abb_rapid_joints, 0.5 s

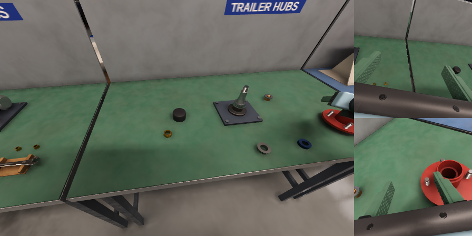R joints 89 78 -61 98 34 -56 -114, 614 -590 109, 74 -42 -52, -50 -86 -1, 71. L joints 12 74 89 134 -83 92 27, 330 445 389, 92 -9 -38, -9 -100 2, 110. Torso joints 374. Base. Camera 207 2 428, 70 1 -71, 2 -100 0
T_ROB_R: MoveAbsJ [89.3,77.9,-61.1,98.0,33.5,-55.5,-114.3], vmax, fine, tool0;
T_ROB_R: g_MoveTo 71.3;
T_ROB_L: MoveAbsJ [12.4,74.2,89.4,133.6,-83.4,91.9,27.4], vmax, fine, tool0;
T_ROB_L: g_MoveTo 110.0;
Set_torso [374.3];
Set_base [0.0,0.0,0.0];

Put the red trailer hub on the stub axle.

T_ROB_R: MoveAbsJ [88.6,77.2,-59.7,84.6,34.3,-51.1,-117.1], vmax, fine, tool0;
Set_base [0.0,-0.1,0.0];
